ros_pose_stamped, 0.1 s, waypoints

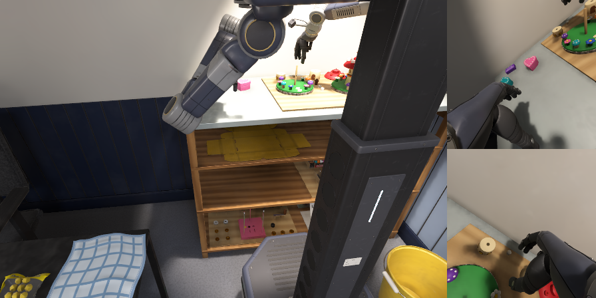R 675 -134 977, 1 0 -100, 100 -6 1, 59, tips 15 10 124, 24 84 125, 6 84 125, -10 40 66, -22 39 60. L 407 234 975, 0 0 -100, -100 0 0, 96, tips 15 12 123, 21 -106 124, 4 -106 125, -13 -107 122, -28 -104 102. Base. Camera -532 367 1303, 83 -8 -55, -11 -99 -3
right_pose: {position: {x: 0.6753, y: -0.1339, z: 0.9772}, orientation: {x: 0.729, y: 0.684, z: 0.003, w: 0.001}}
right_gripper: {position: 0.0587}
right_thumb: {thumb_x: 0.0147, thumb_y: 0.0101, thumb_z: 0.1245}
right_index: {index_x: 0.0239, index_y: 0.0837, index_z: 0.1249}
right_middle: {middle_x: 0.0062, middle_y: 0.0840, middle_z: 0.1251}
right_ring: {ring_x: -0.0099, ring_y: 0.0397, ring_z: 0.0659}
right_little: {little_x: -0.0217, little_y: 0.0393, little_z: 0.0595}
left_pose: {position: {x: 0.4071, y: 0.2340, z: 0.9747}, orientation: {x: 0.707, y: -0.707, z: 0.000, w: 0.001}}
left_gripper: {position: 0.0960}
left_thumb: {thumb_x: 0.0150, thumb_y: 0.0120, thumb_z: 0.1231}
left_index: {index_x: 0.0211, index_y: -0.1057, index_z: 0.1242}
left_middle: {middle_x: 0.0040, middle_y: -0.1062, middle_z: 0.1253}
left_ring: {ring_x: -0.0126, ring_y: -0.1069, ring_z: 0.1215}
left_little: {little_x: -0.0282, little_y: -0.1044, little_z: 0.1022}
base: {forward: 0.0000, left: 0.0000, turn_left: 0.000}

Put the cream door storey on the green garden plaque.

right_pose: {position: {x: 0.6866, y: -0.1922, z: 0.9631}, orientation: {x: 0.720, y: 0.694, z: 0.003, w: 0.001}}
right_gripper: {position: 0.0585}
right_thumb: {thumb_x: 0.0148, thumb_y: 0.0108, thumb_z: 0.1244}
right_index: {index_x: 0.0242, index_y: 0.0834, index_z: 0.1251}
right_middle: {middle_x: 0.0060, middle_y: 0.0843, middle_z: 0.1249}
right_ring: {ring_x: -0.0100, ring_y: 0.0397, ring_z: 0.0661}
right_little: {little_x: -0.0215, little_y: 0.0395, little_z: 0.0593}
left_pose: {position: {x: 0.4070, y: 0.2340, z: 0.9747}, orientation: {x: 0.707, y: -0.707, z: 0.000, w: 0.001}}
base: {forward: -0.0001, left: 0.0000, turn_left: 0.000}
